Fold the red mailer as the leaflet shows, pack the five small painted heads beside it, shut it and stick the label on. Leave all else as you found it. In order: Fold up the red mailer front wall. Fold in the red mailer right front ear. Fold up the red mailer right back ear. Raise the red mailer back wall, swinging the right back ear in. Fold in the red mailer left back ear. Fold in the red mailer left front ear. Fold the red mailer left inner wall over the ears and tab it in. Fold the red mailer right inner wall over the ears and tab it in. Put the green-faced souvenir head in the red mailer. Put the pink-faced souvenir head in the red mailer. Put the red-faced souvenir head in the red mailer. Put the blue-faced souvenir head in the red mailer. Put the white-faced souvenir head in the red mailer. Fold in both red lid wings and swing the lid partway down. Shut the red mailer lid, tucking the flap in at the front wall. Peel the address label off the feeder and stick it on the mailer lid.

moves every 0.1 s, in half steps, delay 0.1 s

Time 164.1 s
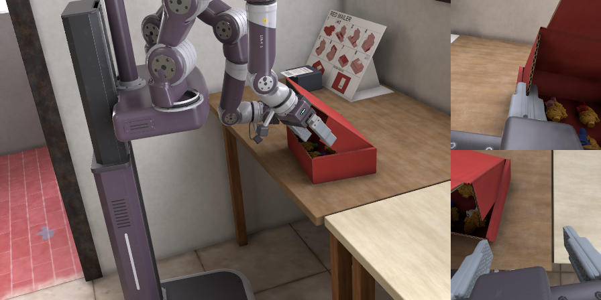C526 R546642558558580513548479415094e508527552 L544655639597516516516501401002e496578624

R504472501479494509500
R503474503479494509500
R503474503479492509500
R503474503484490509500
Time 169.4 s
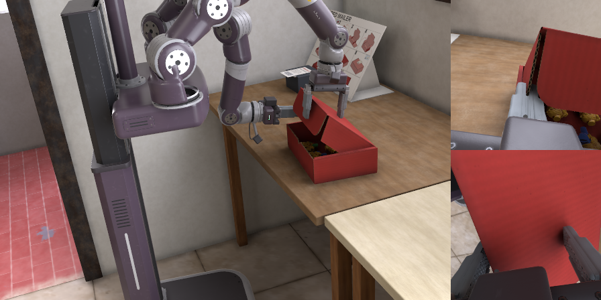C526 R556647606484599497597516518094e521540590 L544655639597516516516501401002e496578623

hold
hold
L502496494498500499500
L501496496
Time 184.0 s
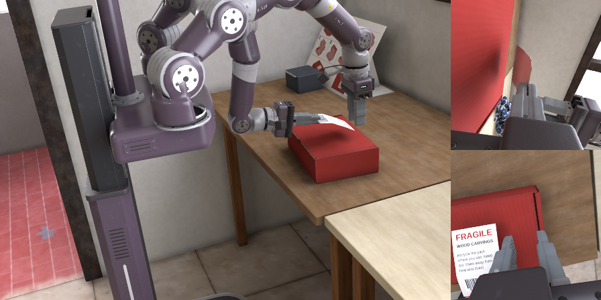C526 R576645587502600501520501402030e526545562 L551648603596518520517402503000e500569590

hold
hold
hold
hold
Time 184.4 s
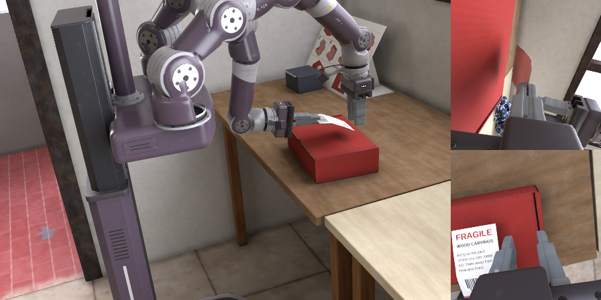C526 R576645588502600500520500402030e526545561 L551648604596518520517402504000e500569589

hold
hold
hold
hold
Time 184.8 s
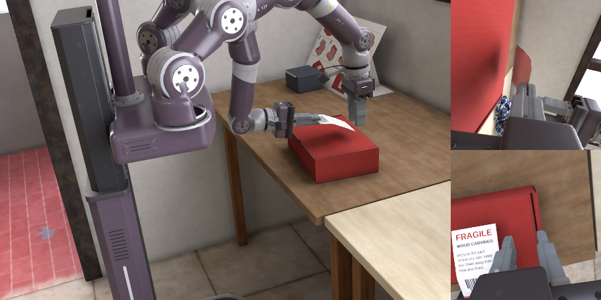C526 R576645587502600500520500402030e526545561 L551648603596518520517402503000e500569589

R494506521 L496520500
R490516541 L495540502500502500500
R488520547 L494542504
R489518549 L493536502
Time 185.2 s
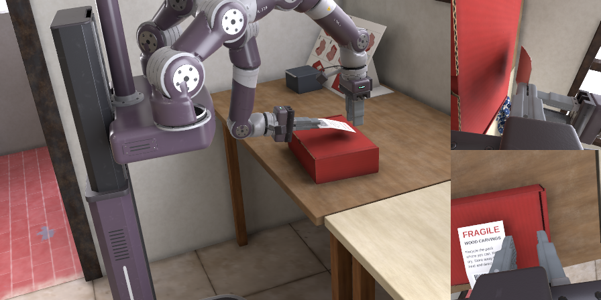C526 R575647591502600500520500402030e526547564 L551652603597518519517402503000e500574589

R487516549 L494532500
R486516546 L494528498
R489520543 L496516499
R492522536
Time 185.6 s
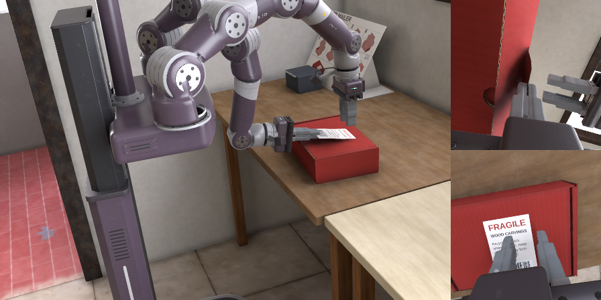C526 R572651602502600500520500402030e525553570 L550660604597518519517402503000e500582589

R494526526
R495528513
R496530505
R497530501
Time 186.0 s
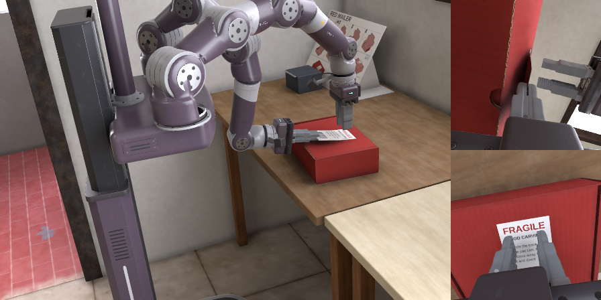C526 R571657608501600500520500402030e525560574 L550661604597518519517402503000e500582589

R498522499
R498514499
R498510499
R498508499
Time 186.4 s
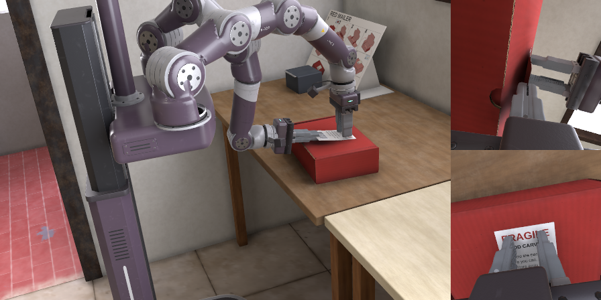C526 R571663608502600500520500402030e526564574 L550661604597518519518402503000e500582589

R498508499
hold
L496500499
hold
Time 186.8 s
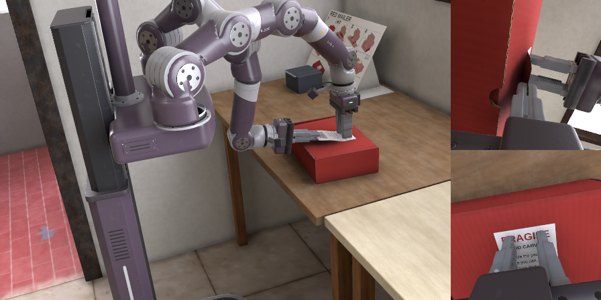C526 R571663608502600500520500402029e526565574 L550661604597518519517402503000e500582589

L496498499501500498512
hold
hold
hold
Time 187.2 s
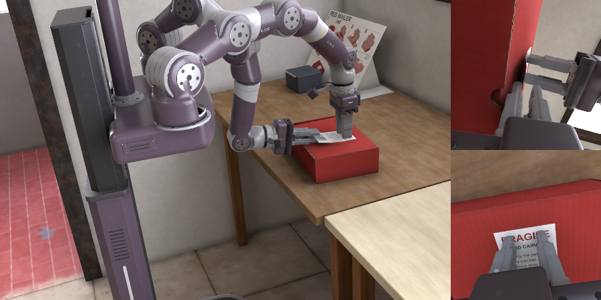C526 R571663608502600501520500402029e526565574 L550661604597517519517401503012e500583588

L497498501500502500500
L482496497500510500500
L468494500500520500500
L475490525500520500500
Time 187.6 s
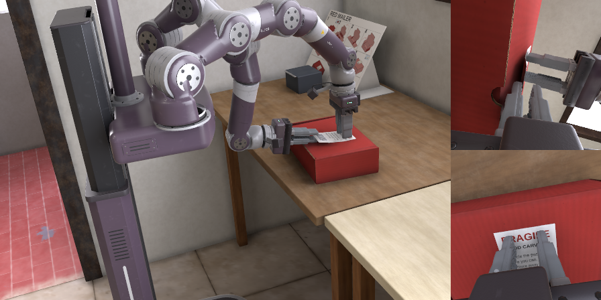C526 R571663608502600501520500402029e526565574 L548661603597517516517402502012e500583589

L485490554500518500500
L489492571500516500500
L493494572499514497496
L496502548499512497500
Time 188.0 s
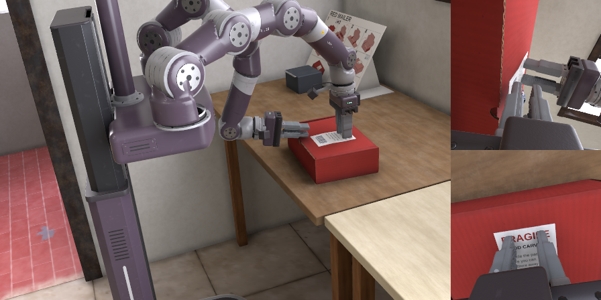C526 R571663608502600501520500402029e526565574 L544659613598518502518402500012e505583608

L498510521501508498500
L500516506
L499514502500502500500
L500508500
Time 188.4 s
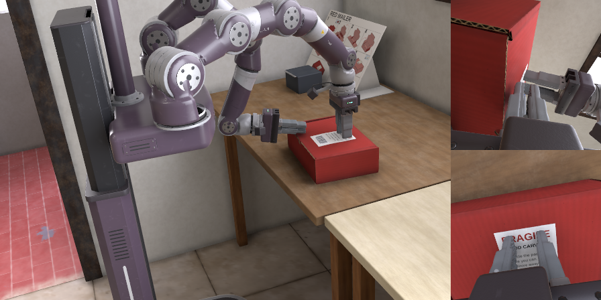C526 R571663608502600501520500402029e526565574 L544661619598517497517401499007e505586622

hold
hold
R496504499
R486504497
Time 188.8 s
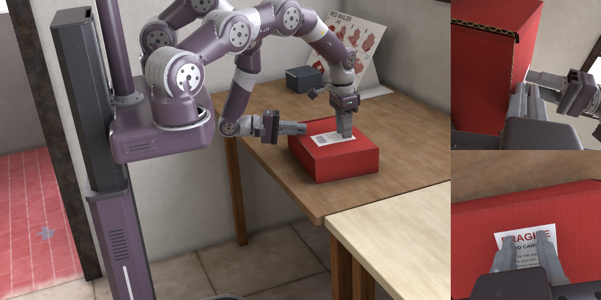C526 R571663608502600501520500402029e526565574 L544662619598517496517401500005e505587623

R472504493
R464502492
R462502492
R462502492
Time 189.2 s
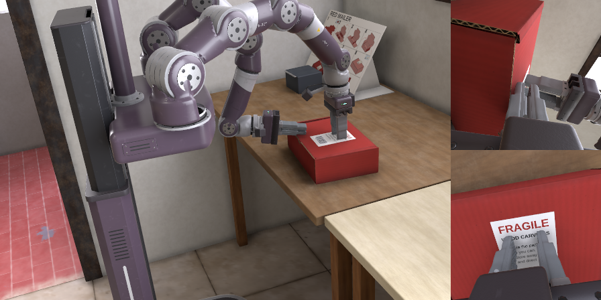C526 R566664607503600501520500402029e524561575 L544662619598517496517401500005e505587623

R464502492
R466502493
R466500493
R467502491
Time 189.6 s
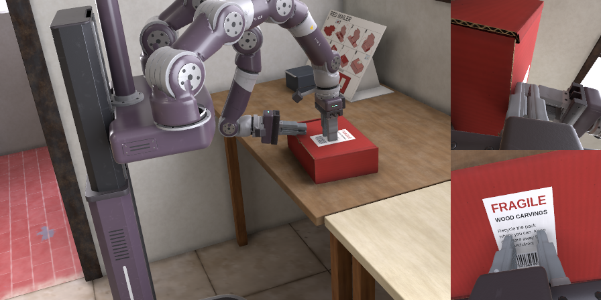C526 R559664606503600501520500402030e521556575 L544662619598517496517401500005e505587623

R468500494
R466502493
R468502494
R479502494
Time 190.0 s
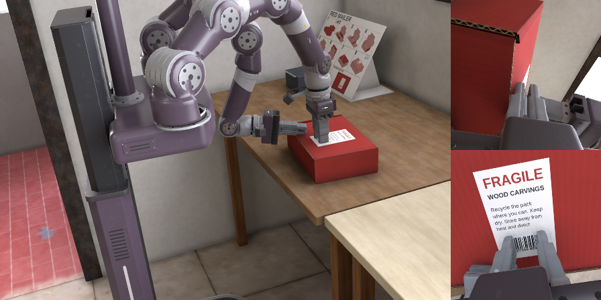C526 R553664605502600501520500402029e519553575 L544662619598517496517401500005e505587623

hold
hold
R499480497 L497480503
R501460492 L496460511
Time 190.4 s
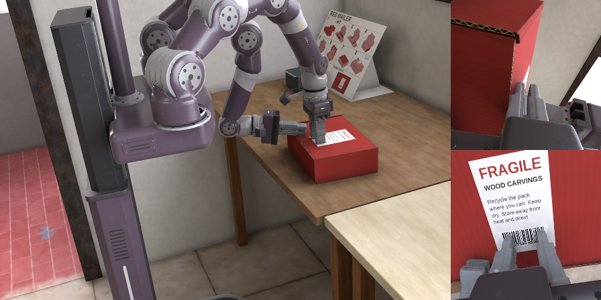C526 R551664604502600501520500402029e518552575 L544662619598517496517401500005e505587623

R504454474 L496458531502502501500
R507462449500500500530 L497466551500504500540
R512464432 L499472573501506498540
R516466422 L500476586501508498540
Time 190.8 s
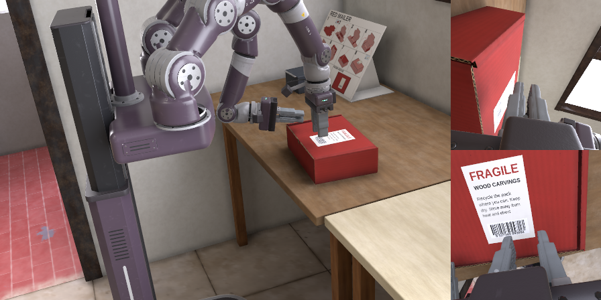C526 R552655596502600501520500402047e517544571 L543654628598518494518402499024e504578633

R515466418 L498478592500508500521
R514466417 L496478591502508501500
R514464415 L497476589502508501500
R515466420 L497478583500508500500
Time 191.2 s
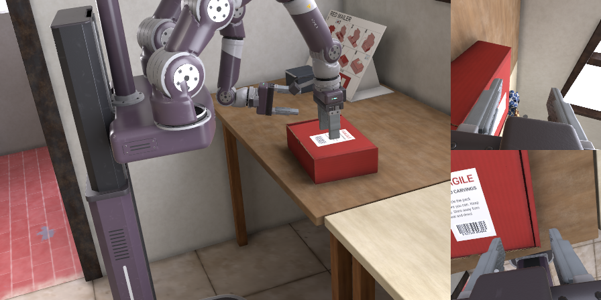C526 R556648579502600501520501402060e518535559 L543649648598517488517402498060e494572659

R509480450 L499486551500504500500
R503494482
L500498500
L499498497
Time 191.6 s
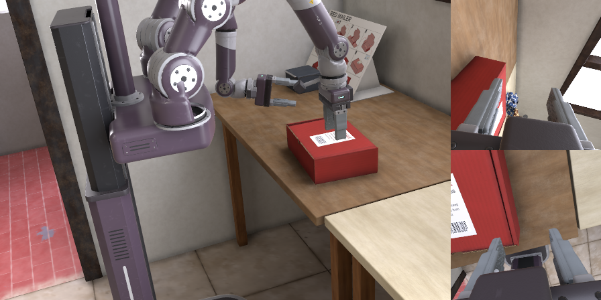C526 R558644570502600501520500402060e519532552 L543647657597517486517402498060e487568668

hold
hold
L500498496
hold
L500498496
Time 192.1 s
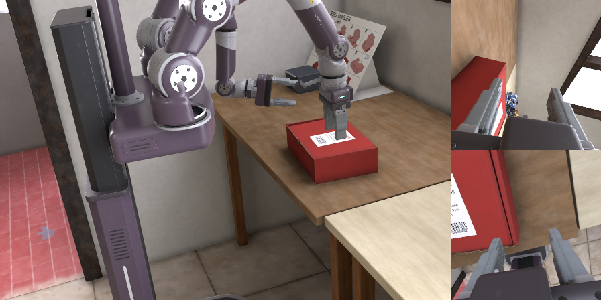C526 R558644570502600500520500402060e519532552 L543647657597517486517402498060e487568668

hold
hold
hold
hold
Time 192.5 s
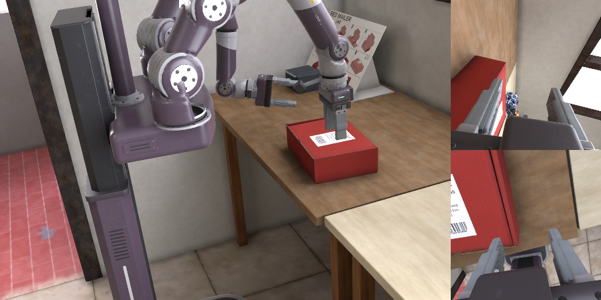C526 R558644570502600500520500402060e519532552 L543647657597517486517402498060e488568667

hold
hold
hold
hold
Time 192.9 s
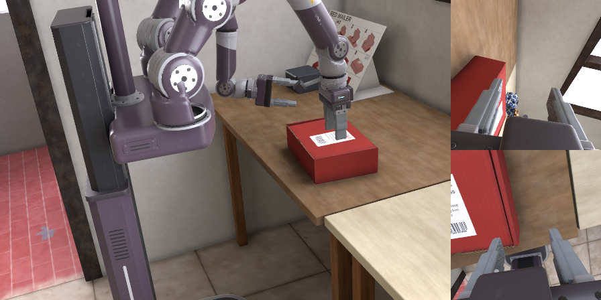C526 R558644570502600500520500402060e519532552 L543647657597517486517402498060e488568667

hold
hold
hold
hold
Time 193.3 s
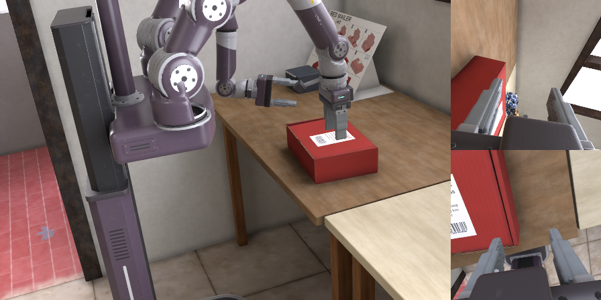C526 R558644570502600500520500402060e519532552 L543647657597517486517402498060e488568667

done
